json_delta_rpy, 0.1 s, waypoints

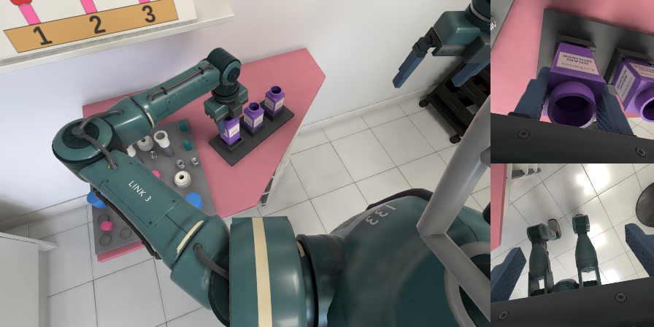R 392 -140 357, 0 0 -100, 0 -100 0, 110. L 469 262 119, 0 -1 -100, 65 -76 1, 45. Base. Camera 54 235 705, 44 -2 -90, -4 -100 1

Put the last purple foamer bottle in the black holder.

{"right": {"position": {"x": 0.0, "y": -0.1, "z": 0.0}}, "left": {"position": {"x": 0.7, "y": 0.0, "z": -9.9}, "rotation": {"roll": 0.0, "pitch": -0.1, "yaw": 0.0}, "grip": 0.32}, "base": {"forward": 0.1, "left": -0.1, "turn_left": 0.0}}
